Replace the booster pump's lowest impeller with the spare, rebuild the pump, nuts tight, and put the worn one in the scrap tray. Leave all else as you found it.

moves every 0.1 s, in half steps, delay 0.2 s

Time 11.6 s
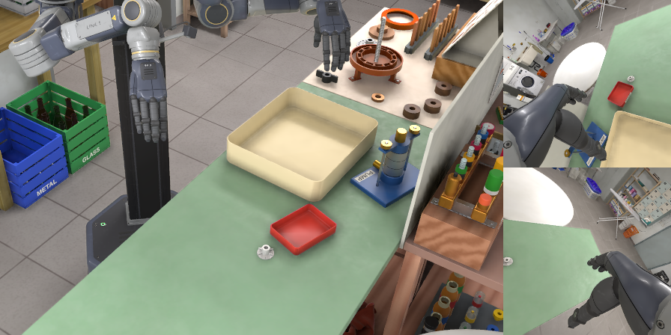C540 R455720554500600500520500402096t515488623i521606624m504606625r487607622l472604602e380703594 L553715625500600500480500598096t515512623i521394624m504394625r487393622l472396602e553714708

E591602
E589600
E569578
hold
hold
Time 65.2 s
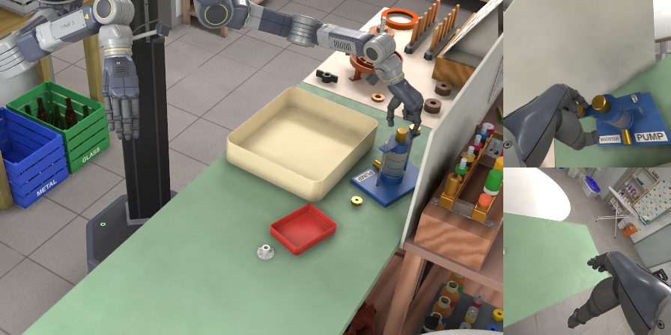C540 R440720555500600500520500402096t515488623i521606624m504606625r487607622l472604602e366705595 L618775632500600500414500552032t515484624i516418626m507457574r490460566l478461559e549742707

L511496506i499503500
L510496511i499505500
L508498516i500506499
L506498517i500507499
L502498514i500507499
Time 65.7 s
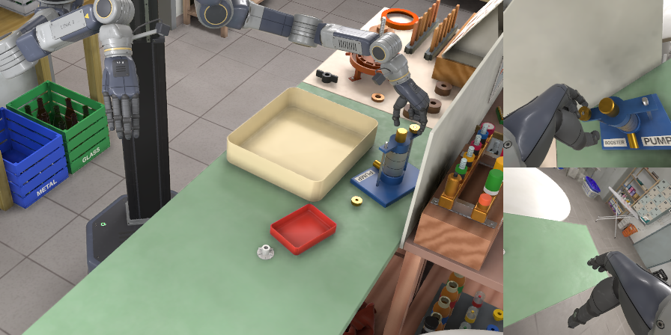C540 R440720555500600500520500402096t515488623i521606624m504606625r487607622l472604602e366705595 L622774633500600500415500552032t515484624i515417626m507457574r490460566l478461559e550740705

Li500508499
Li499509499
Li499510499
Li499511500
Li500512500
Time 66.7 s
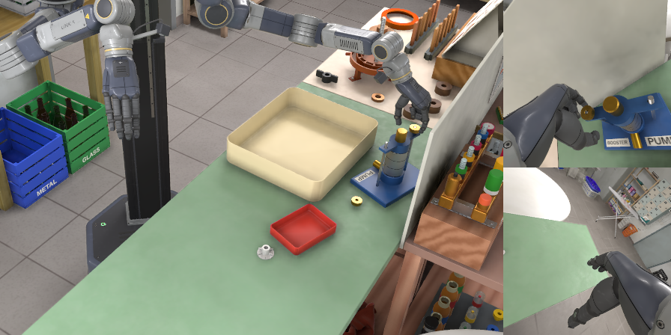C540 R441720555500600500520500402096t515488623i521606624m504606625r487607622l472604602e366705595 L623774634500600499415500552032t515484624i514418626m507457574r490460566l478461559e549740706

L487500528i501518498e494500520
L481498522i503517498
L480496514i503512498
L482500508i501503499
L483500506i499491501
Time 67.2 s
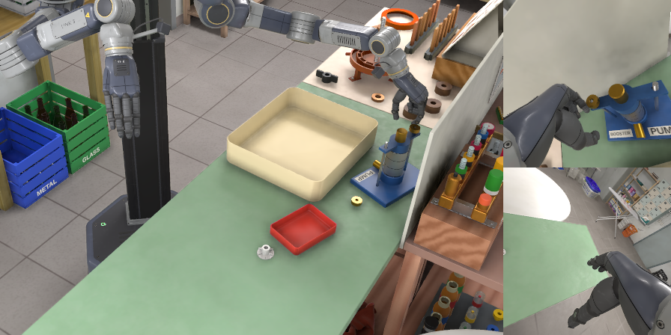C540 R440720556500600500520500402096t515488623i521606624m504606625r487607622l472604602e366705595 L622774641500600499414500551024t515484624i516433624m507457574r490460566l478461559e548741711

L484498503i499488502
L483498497i499489502
L484498490
L485498483
L486498475i501497500
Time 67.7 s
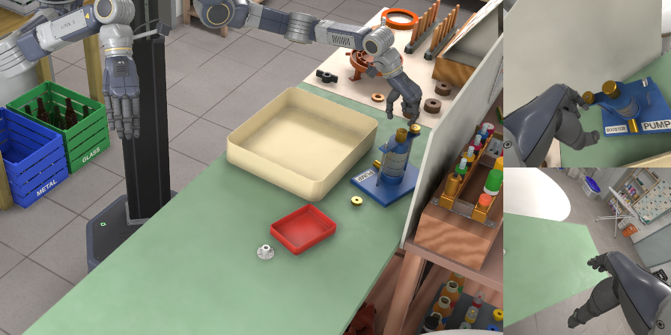C540 R441720555500600500520500402096t515488623i521606624m504606625r487607622l472604602e366705594 L618774641500600500414500551029t515484624i515424625m507457574r490460566l478461559e546743713

L491498471i501496500
L497500470i501493500
L503500474i500491501
L509500481i500490501
L514500487i499491501
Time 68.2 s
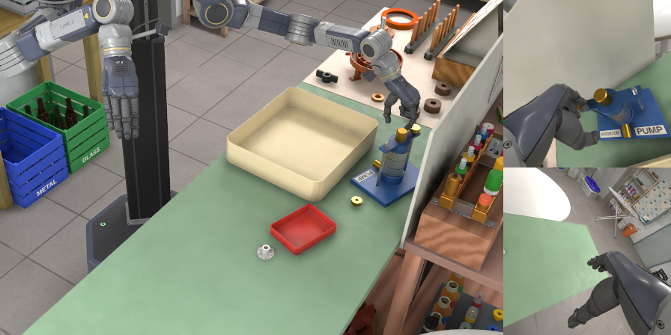C540 R440720555500600500520500402096t515488623i521606624m504606625r487607622l472604602e366705595 L616774636500600500414500552027t515484624i516428625m507457574r490460566l478461559e547743710

L516498492i499492500
L514496498
L512496503i499499500
L510496507i500503500
L510496513i500505500
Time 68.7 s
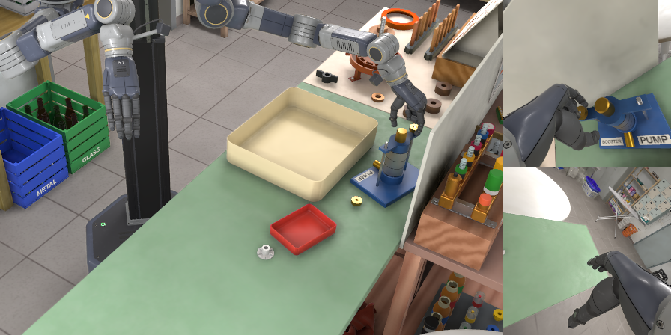C540 R441720555500600500520500402096t515488623i521606624m504606625r487607622l472604602e366705595 L620774632500600500414500552033t515484624i515416626m507457574r490460566l478461559e549741706

L508498518i500506500
L506498523i500506499
L503498530i499507499
L497498532i499509499e496498520
L490498531i499512499
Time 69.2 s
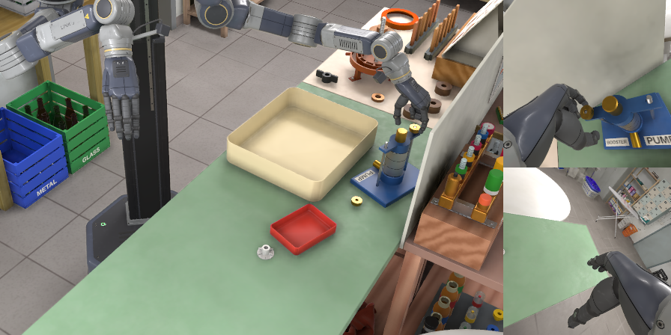C540 R440720555500600500520500402096t515488623i521606624m504606625r487607622l472604602e366705595 L623774635500600499415500552033t515484624i516416625m507457574r490460566l478461559e549741706

L485498525i501514499
L481498516i502513500
L480498509
L482498504i501502500
L485500500i500495500
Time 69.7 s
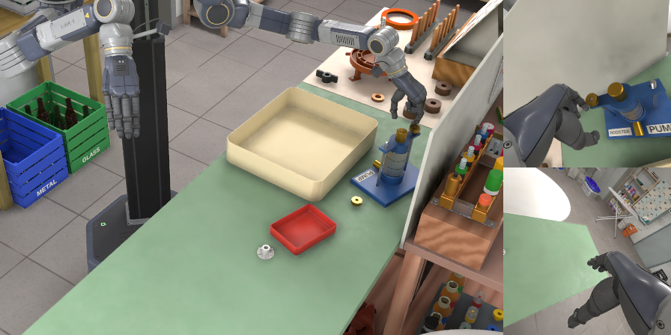C540 R440720556500600500520500402096t515488623i521606624m504606625r487607622l472604602e366705595 L621774641500600500414500551028t515484624i515427624m507457574r490460566l478461559e547741711

L484500499i499493500
L483498492
L486498484i500495501
L489498476
L492498473i501495501
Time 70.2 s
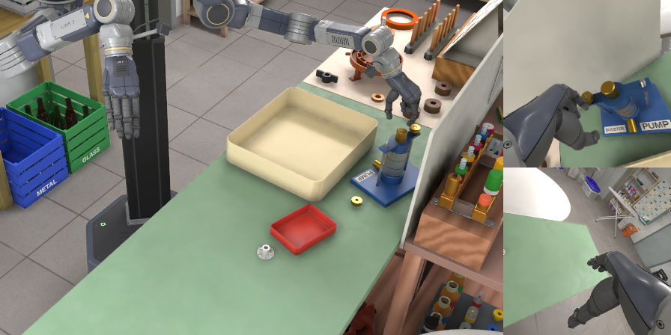C540 R440720556500600500520500402096t515488623i521606624m504606625r487607622l472604602e366705595 L617774641500600500414500551028t515484624i514425625m507457574r490460566l478461559e546743713

L498500472i501492501
L503500474i501491501
L510500478i500489501
L514500487i499490500
L515498493
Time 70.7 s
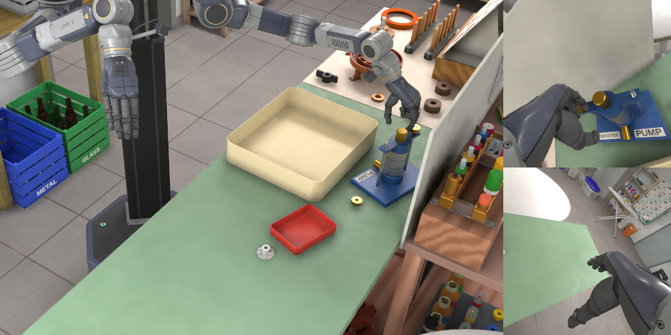C540 R440720555500600500520500402096t515488623i521606624m504606625r487607622l472604602e366705595 L616774633500600500414500552028t515484624i516425626m507457574r490460566l478461559e548743709

L513496499
L510494502i499500500
L512496508i500502500e505488496
L512498512i500503500
L508498518i500504500
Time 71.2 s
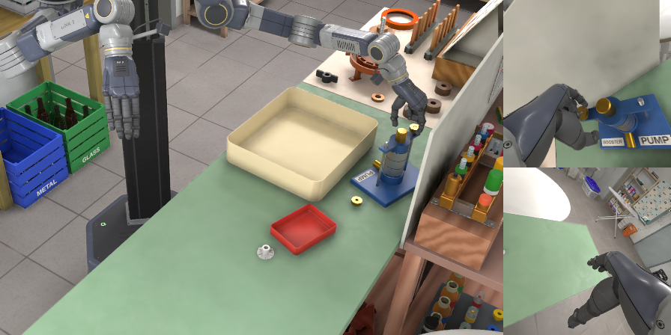C540 R440720555500600500520500402096t515488623i521606624m504606625r487607622l472604602e366705595 L620774632500600500414500552033t515484624i515416626m507457574r490460566l478461559e549741705

L504498518i499505500
Li499506500
Li499508499
Li500509499
Li500510499
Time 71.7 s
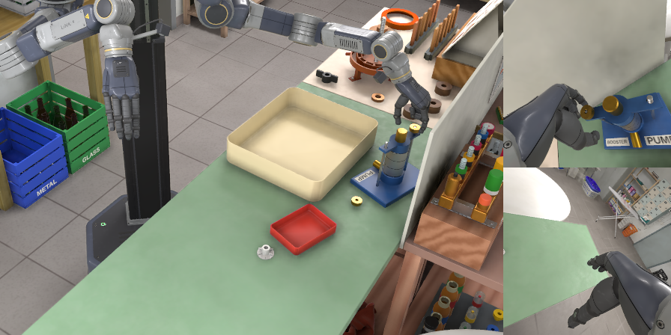C540 R441720555500600500520500402096t515488623i521606624m504606625r487607622l472604602e366705595 L623774634500600500415500552033t515484624i515416626m507457574r490460566l478461559e549740706

Li500511499
Li500512499
Li500513499
L495498513i500514499
L496498524i501515499
L494498529i501516499
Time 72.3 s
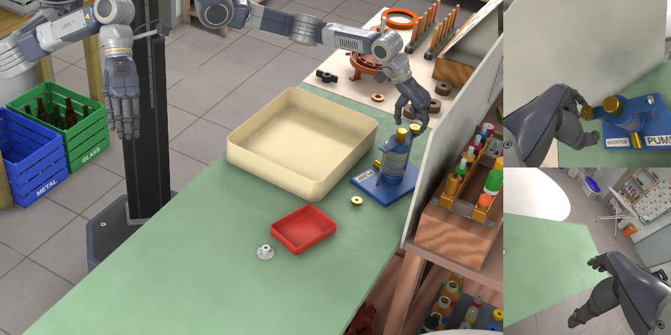C540 R441720555500600500520500402096t515488623i521606624m504606625r487607622l472604602e366705595 L623774634500600500415500552032t515484624i515417625m507457574r490460566l478461559e549740706

L488498527i502517499
L481498522i502517498
L480498514i502512498
L482498508i501503500
L483498506i500492502
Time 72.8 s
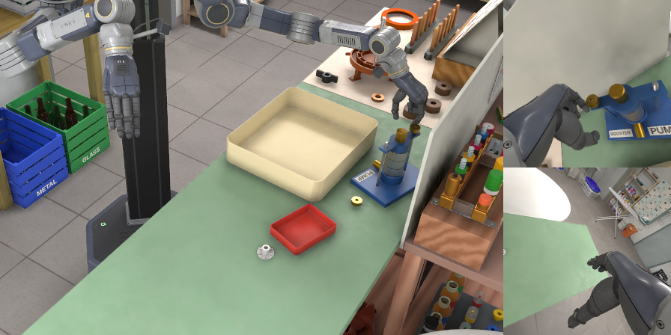C540 R440720556500600500520500402096t515488623i521606624m504606625r487607622l472604602e366705595 L622774641500600500414500551025t515484624i515432624m507457574r490460566l478461559e548741710

L484500503i499489502
L484500499i499490501
L484496490
L485496483
L488498475i501497500
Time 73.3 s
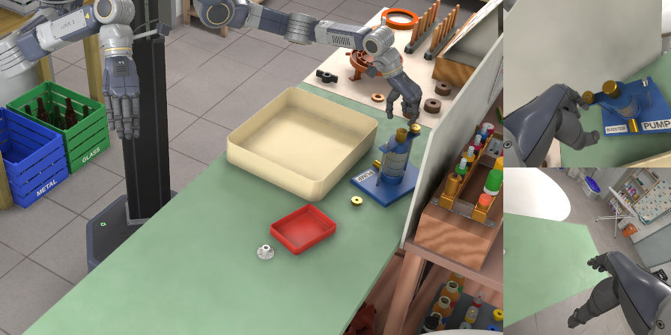C540 R441720555500600500520500402096t515488623i521606624m504606625r487607622l472604602e366705595 L618774641500600500414500551029t515484624i515424625m507457574r490460566l478461559e546743713

L491498471e509492485
L498498472i501493500
L504500476i500491500
L508500479i500489501
L513500485i499489501
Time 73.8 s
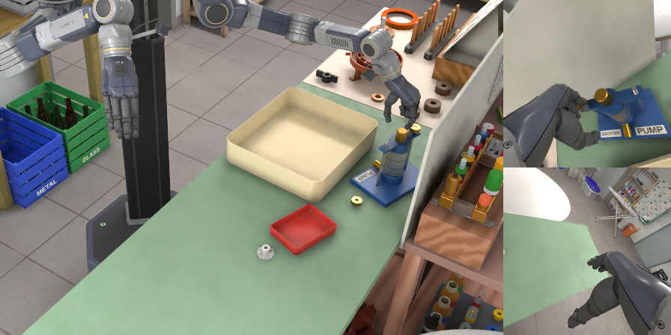C540 R440720555500600500520500402096t515488623i521606624m504606625r487607622l472604602e366705595 L616774636500600500414500551027t515484624i516428625m507457574r490460566l478461559e547742710

L516498492
L514496498
L512496503
L510496508i500502500
L510496513i500505500
